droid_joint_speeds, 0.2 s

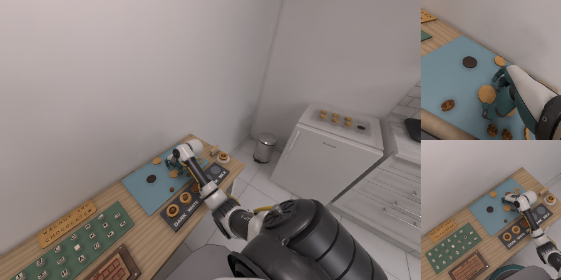R joints 23 9 90 29 -79 -8, 552 -211 35, -6 24 -97, 97 26 0, 39, tips 15 10 115, 15 84 116, 7 44 74, -10 40 66, -21 39 59. Torso joints 399. Base. Camera 63 -58 661, 58 -49 -65, -64 -77 1

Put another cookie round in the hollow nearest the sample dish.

[-0.04, -0.01, -0.14, 0.01, 0.16, -0.08, 0.59, 0.000, 0.000, 0.000, 0.000, 0.000, 0.000, 0.000, 0.000, 0.000, 0.000, 0.000, 0.000, 0.000, 0.000, 0.000, 0.000, 0.000, 0.000, 0.00]
